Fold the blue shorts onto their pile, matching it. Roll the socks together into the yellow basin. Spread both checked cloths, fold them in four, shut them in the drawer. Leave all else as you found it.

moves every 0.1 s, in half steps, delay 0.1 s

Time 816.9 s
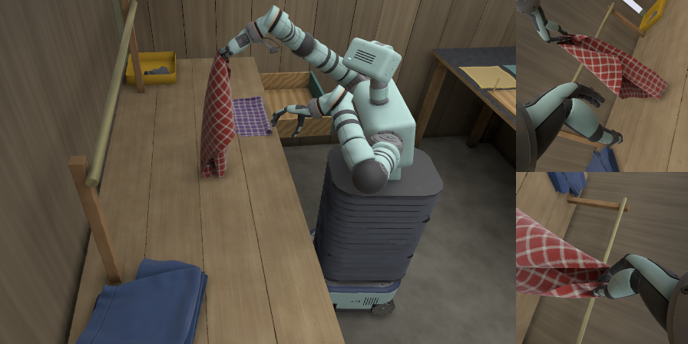C541 R477646560438562548439500421000t510535605i518539604m503541607e548656612 L530691523461591488587532462060t512497605i518424605m504424605e576670446

R506530489497502496500 L506554540482496490500e417508550
R506532489497502496500 L504552546484498491500e413514562
R507532488497502496500 L502552549484498491500e425502566
R509530487497502496500 L501550551484496491500
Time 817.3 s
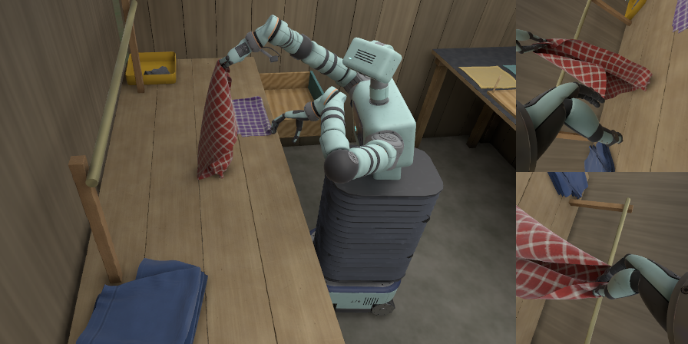C541 R478654557441565548437500422000t510535605i518539604m503541607e546658613 L530703532469592475590520461060t512497605i518424605m504424605e559670459

R510528485496502498500 L501546551484496491500
R511528483496502498500 L499546552484496491500
R512524482497502496500 L494544552486498492500
R516522479497502496500 L493542551488498493500
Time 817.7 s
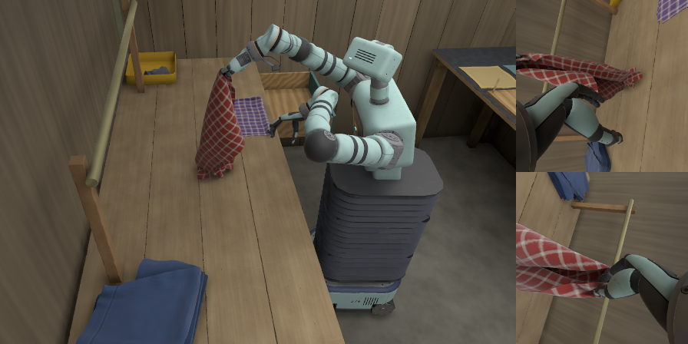C541 R480660554443567547436500423000t510535605i518539604m503541607e545660612 L530713543475590464592510462060t512497605i518424605m504424605e548668477

R525522475497502496500 L493540551489498496500
R535520474497502496500 L491538554490500497500e469514572
R543518471496504498500 L487536557490500497500e471522573
R544518470496504498500 L484534553489498496500e476524569
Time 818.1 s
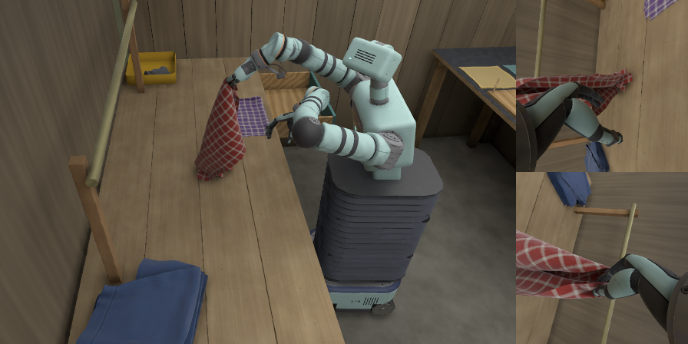C541 R486665548445569547435500424000t510535605i518539604m503541607e545661609 L527722554479587455593503463060t512497605i518424605m504424605e542670494

R537512475497502496500 L487526543490498497500
R529508481 L492518532494500499500
R519504490 L497510519
hold
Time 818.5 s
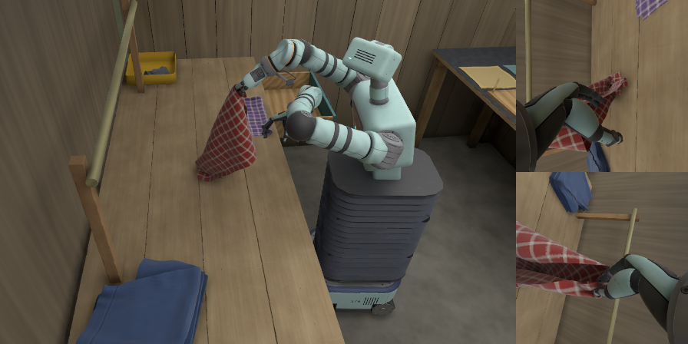C541 R492667543447571547434500425000t510535605i518539604m503541607e546660607 L525726561481584450593500464060t512497605i518424605m504424605e540672503

hold
hold
hold
hold
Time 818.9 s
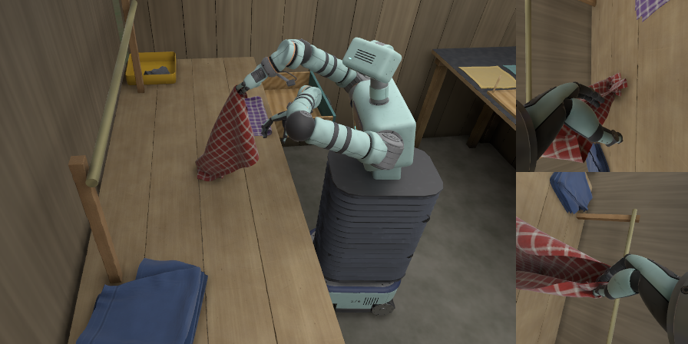C541 R492667543447571547434500425000t510535605i518539604m503541607e546660608 L525726561481585451593500463060t512497605i518424605m504424605e539672503

hold
hold
hold
hold
